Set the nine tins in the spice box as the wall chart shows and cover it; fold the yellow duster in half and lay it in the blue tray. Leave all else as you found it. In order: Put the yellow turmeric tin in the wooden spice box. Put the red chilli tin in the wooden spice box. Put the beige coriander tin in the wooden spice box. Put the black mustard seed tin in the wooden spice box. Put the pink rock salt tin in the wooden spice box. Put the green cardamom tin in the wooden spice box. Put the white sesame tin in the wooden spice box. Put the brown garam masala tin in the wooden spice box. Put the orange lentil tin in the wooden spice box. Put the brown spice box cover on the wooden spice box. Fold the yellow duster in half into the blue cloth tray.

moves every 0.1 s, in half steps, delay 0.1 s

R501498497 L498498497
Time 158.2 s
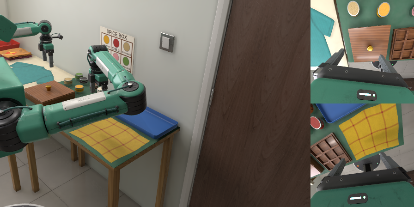C528 R447656547499600500560501420110e491613465 L353658646500600500561500420110e267619612

hold
L498500497
R498498497 L496502498499500498500
L496506500e500502500
L495510503499500498500e500502500
L495510503498500497500e497508499
L497514502495500496500e495512499
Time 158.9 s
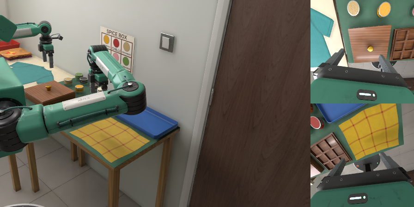C528 R447656547499600500560501420110e491613465 L352660646501600499561499420110e267621612

L497518502495500496500e498518501
L498524501495500496500e499526503
L501526502494502494500e503530505
L504526502494502494500e504532507
L508528502494502494500
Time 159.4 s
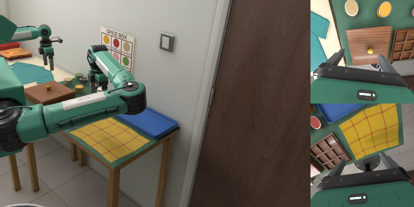C528 R447656546499600500560501420110e491613465 L352666648506600494560492420110e266625612

L513530502494504494500
L519532500492506495500
L525534499494508494500e522550517
L530534499494508494500e524536516
L534530498495510496500e527528519
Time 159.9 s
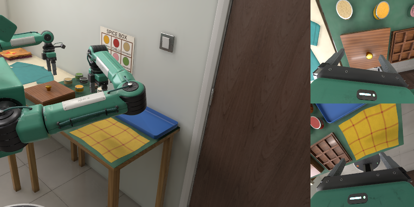C528 R447656547499600500560501420110e491612465 L357675649510599487555484418110e269635614

L538528498497510495500e536528521
L544524495498512497500e538522521
L544522495498514497500e540520520
L546518496501514497500e543514521
L549516497501514497500e545508522
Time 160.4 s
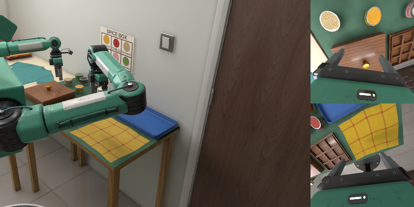C528 R447656546499600500560501420110e491613465 L368683649512598482546479414110e278640619

L549510497502514499500e544502520
L547506498503514501500e550498522
L546502499505514501500e546492519
L542498501507514500500e546484519
L539496503507514500500e545480517
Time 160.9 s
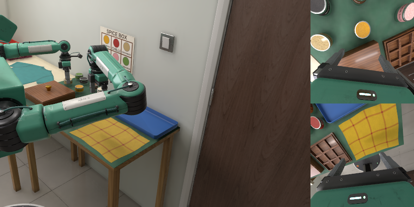C528 R447656546499600500560501420110e491613465 L381686649510598483534480408110e289640624

L535492505508512502500e541478515
L533488504509512504500e540474513
L527486507509510504500e538474513
Re499500503 L524486509509510504500e536474509
L519484509509510504500e529476506
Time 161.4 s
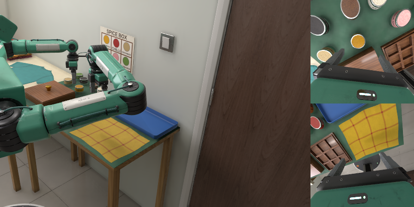C528 R447656546499600500560501420110e491613465 L391684651506599489523488403110e299633627

L517484509509508504500e526476505
L512484509509506504500e523472503
L510484508506504503500e520474502
L507484508506504503500e518486503
L506486506505504501500e515486502
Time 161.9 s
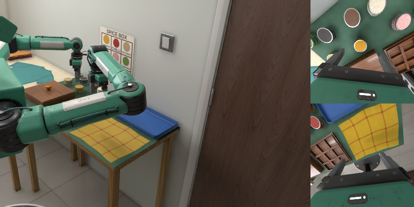C528 R447656546499600500560501420110e491613465 L395681655502600497517496401110e305627628

L504492502504502502500e512484500
L501492502
L502492499
L499496498502500499500
L499498498
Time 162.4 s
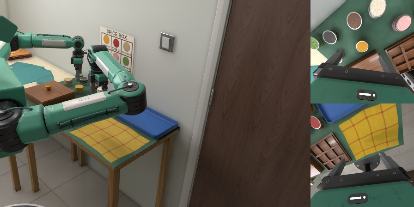C528 R447656546499600500560501420110e491613465 L396679656500600499515499401110e307624629

hold
hold
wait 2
L499496494
hold
hold
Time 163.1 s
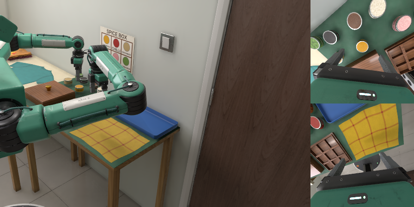C528 R447656546499600500560501420110e491613465 L396679656500600500515500401110e307624628

L501496497
hold
R501500497500500500460 L501498497500500500462
R512502488500502500460 L498508497
R528504476500506500460 L498522497500502500500
R551510460500510500463 L499538498
R571514447500512500500 L501548497
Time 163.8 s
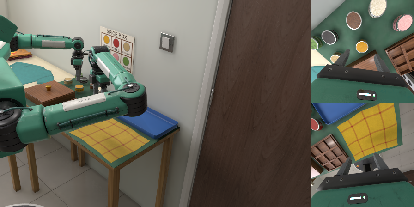C528 R450657544499600500558500419070e492613462 L396681656500600500514500401072e306625629

R581516440500514500500 L500546496
R583516439500516500500 L500534496
R583516439500516500500 L499520498
R583516439500514500500e511516424 L499506498
R583518439500514500500e506510424
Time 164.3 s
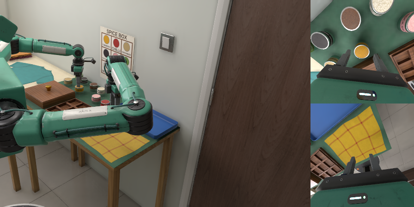C528 R471661530499600500547501412044e498619441 L396692656500600500514500401072e307628629

R579516441500514500500
R564512451499512498500
R547508465499510498500
R525504480
hold
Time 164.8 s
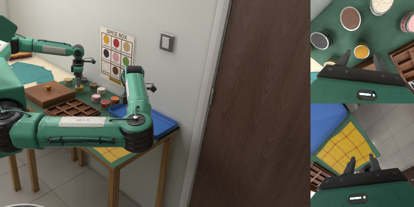C528 R490666516499600500536500407044e499622424 L396692656500600500514500401072e307628629

hold
hold
hold
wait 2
R498496497
hold
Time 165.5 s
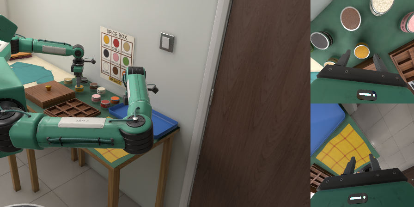C528 R491666516500600500536500407044e499622423 L396692656500600500514500401072e307628629

hold
hold
L499514498
L500530500
L498538501
L500534500500500500460
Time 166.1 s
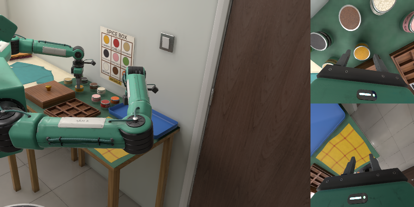C528 R491666515500600500536500407044e498622423 L396695656500600500514500401072e307629629

L499518498500500500460
L499500498500500500460
L499494498500500500490
L501494497500500500490
L501496497502500499490
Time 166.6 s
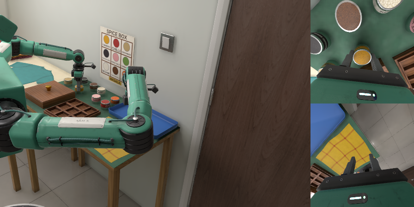C528 R491666515500600500536500407044e498622423 L396700656500600499514500401053e308630629

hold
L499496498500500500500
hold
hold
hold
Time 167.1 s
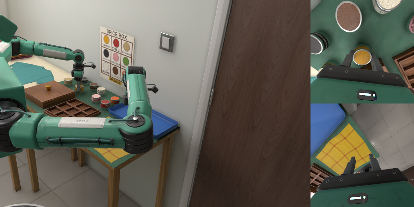C528 R491666515500600500536500407044e498622423 L396700656500600500514500401053e308630629

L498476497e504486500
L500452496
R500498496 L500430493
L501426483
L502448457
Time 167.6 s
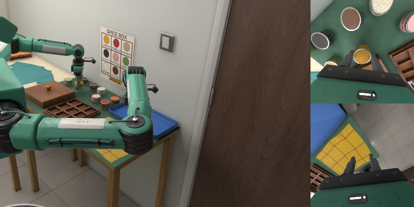C528 R491665515500600500536500407044e498622423 L396689655500600500514500401054e307627629

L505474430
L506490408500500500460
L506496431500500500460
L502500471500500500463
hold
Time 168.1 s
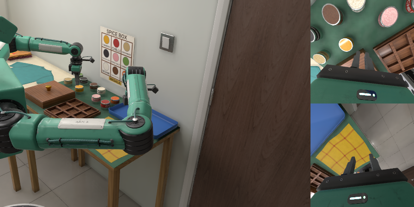C528 R491666515500600500536500407044e498622423 L397684639500600501514501401005e305626628

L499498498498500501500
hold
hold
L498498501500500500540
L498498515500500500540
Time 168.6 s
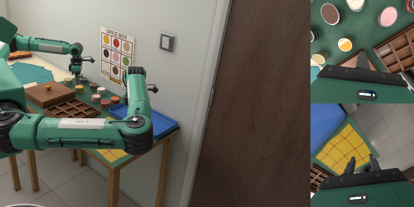C528 R491666515500600500536500407044e498622423 L397684639500600500514500401000e305626628

L495500535500500500540
L493510560502500499540
L493524574
L495532559
L498534532
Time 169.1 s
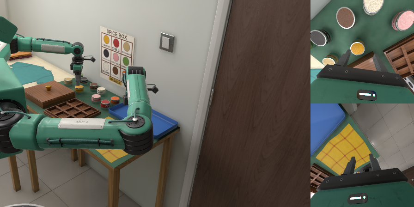C528 R491666515500600500536500407044e498622423 L396688653500600500514500401072e306627629

L497520511
hold
hold
hold
hold
L501514497
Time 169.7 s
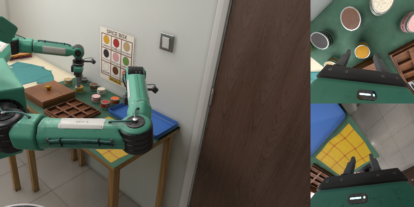C528 R491666515500600500536500407044e498622423 L396692656500600500514500401072e307629629

L501530497
L498538497e508508502
L498534497500500500460e510502501
L498518497500500500460e508504502
L501498497500500500460e505506501
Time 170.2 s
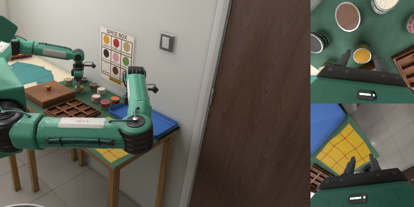C528 R491666515500600500536500407044e498622423 L396700655500600500514500401066e308630629

L501492497500500500490e507496500
L499498498500500500490
L500496500500500500490
hold
hold
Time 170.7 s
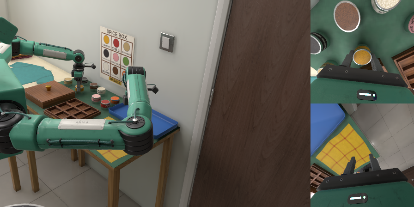C528 R491666515500600500536500407044e498623423 L396700656500600500514500401053e308630629

hold
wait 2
L501474497e503486501
L500450496e502476499
L499434491
L499432482
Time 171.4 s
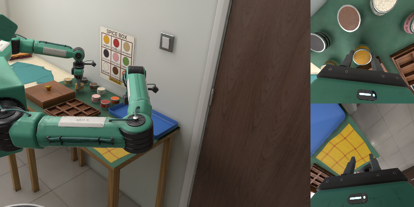C528 R491665515500600500536500407044e499621423 L396695656500600500514500401053e308627629

L503444459
L506472431
L508488407
L508496393
L508500388e508496502
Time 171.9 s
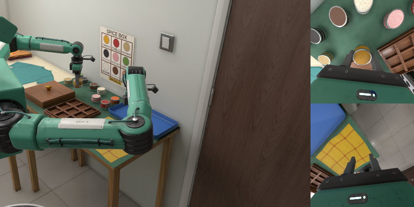C528 R491666515500600500536500407044e498622423 L397684642500600500514500401053e305625628

L508500388e518492503
L507506403e518492503
L506514420
L504524451
L500532477
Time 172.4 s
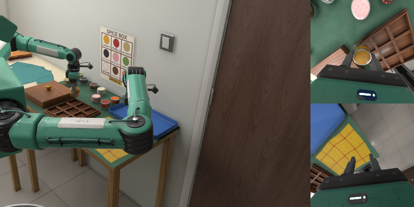C528 R491666515500600500536500407044e498622423 L400686615500600500514500401053e308624629

L499524491
hold
hold
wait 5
L497498499
hold
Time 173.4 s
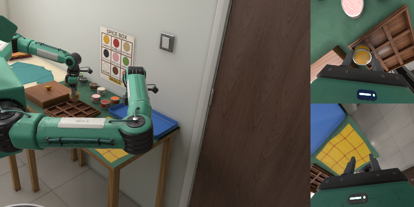C528 R491666515500600500536500407044e498622423 L400691612500600500514500401053e309626629

hold
hold
L499500498
L499504498
L497512499
L497520499
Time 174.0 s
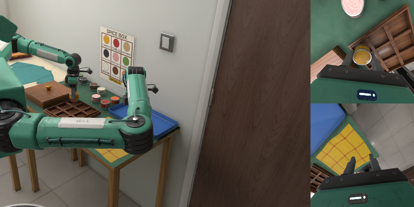C528 R491666515500600500536500407044e498622423 L400692613500600500514500401053e309626629

L499524498
L499524498
L499520498
L499510498
L499502498
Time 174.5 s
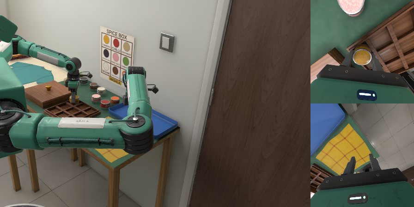C528 R491666515500600500536500407044e498622423 L400698613500600500514500401053e309628629

hold
L499498498
hold
L499498498500500500511
hold
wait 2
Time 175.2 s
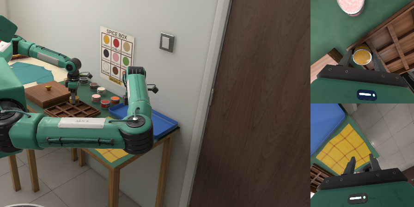C528 R491666515500600500536500407044e498622423 L400699613500600500514500401064e310628629

L499496498
L499480498
L502462499502500499508
L513454499
L528456497
L556470497e561482505
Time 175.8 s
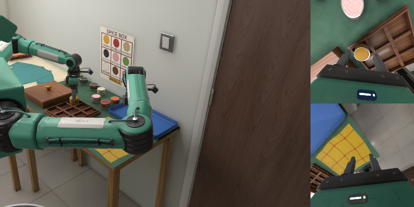C528 R491666515500600500536500407044e498622423 L402691613500600500514500401072e310627629

L579486495e586482505
L593496496e600486501
L598498497
L600496496
L597496496
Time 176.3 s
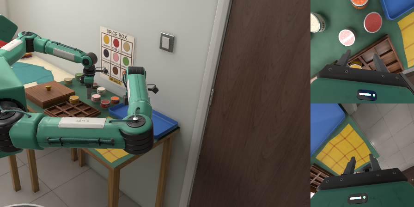C528 R491666515500600500536500407044e499622423 L425688612500600500514500401072e331623630

L589500496
L577506496499500498500
L549516497
L524522497
L509516499e516502495
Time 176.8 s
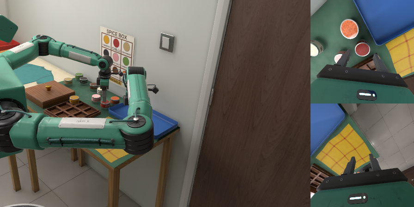C528 R491666515500600500536500407044e498622423 L444690612500600500514500401072e352625626

Le508500498
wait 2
L497498499
hold
L497500499
L497514499
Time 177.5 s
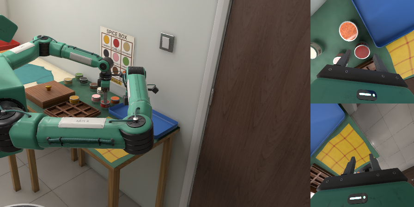C528 R491666515500600500536500407044e498622423 L445692612500600500514500401072e354625626

L499528498
L500536500
L500534500500500500460
L497518499500500500460
L497500499500500500460
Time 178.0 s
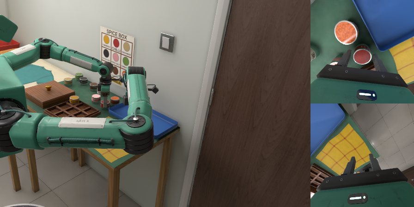C528 R491666515500600500536500407044e498622423 L445700612500600500514500401058e354629626

L499494498502500499490
L499496498502500499490
L499498498500500500490
hold
hold
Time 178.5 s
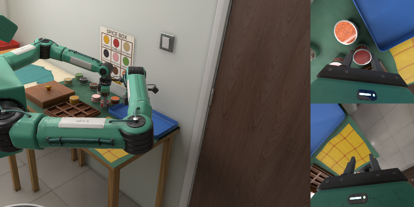C528 R491666515500600500536500407044e498622423 L445700612500600500514500401053e354629626

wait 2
L497478499
L497460499e503478498
L489448497
L474448492
L450462486
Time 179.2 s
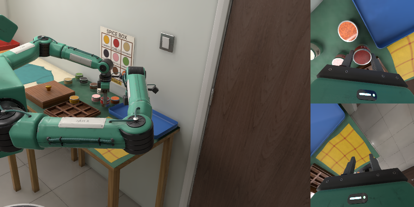C528 R491666515500600500536500407044e498622423 L445693612500600500514500401053e353625626

L428480477
L412490473
L407492472e427494511
L411494471
L425500475
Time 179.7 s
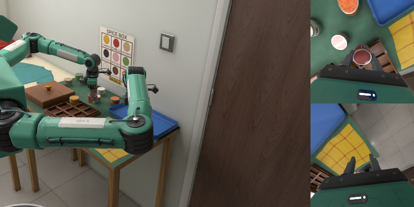C528 R491666515500600500536500407044e498622423 L426688606500600500514500401053e336622629

L450512483
L474522492
L491516496
hold
hold
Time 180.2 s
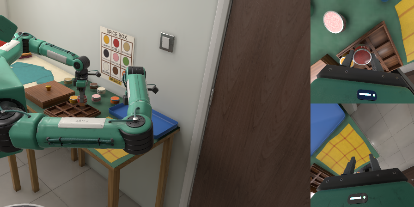C528 R491666515500600500536500407044e498622423 L414691602500600500514500401053e326624630

hold
L499498498
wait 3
L499500498
L498504497
L498512497
L499520498
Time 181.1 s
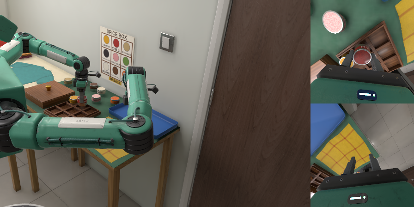C528 R491666515500600500536500407044e498622423 L414692602500600500514500401053e326625630

L499524498
L499524498
L499516498
L499508498
L499504498
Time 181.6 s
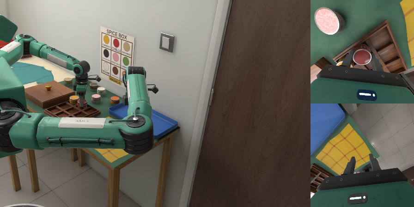C528 R491666515500600500536500407044e498622423 L414698602500600500514500401053e327627630

hold
hold
L499498498500500500511
hold
hold
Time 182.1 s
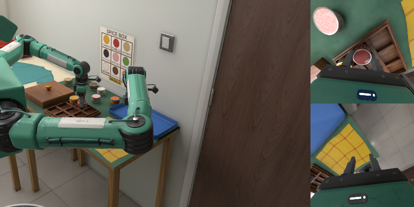C528 R491666515500600500536500407044e498622423 L414698602500600500514500401062e327628630

hold
L497496499
L497478499e502486499
L497458502500500500508
L490452515
L480458533
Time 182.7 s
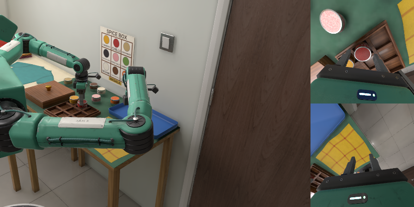C528 R491666515500600500536500407044e498622423 L414693603500600500514500401072e326625630

L465472563
L454488583
L448498593e437506496
L445498595e442500492
L447498594
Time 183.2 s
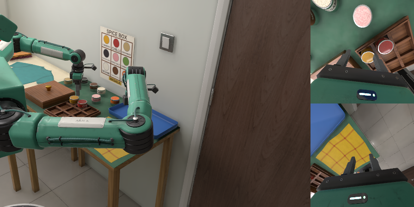C528 R491665515500600500536500407044e498621423 L403688623500600499514499401072e312625629

L447496594
L448496596
L447498594503500501500
L448498596
L448496596e484500496
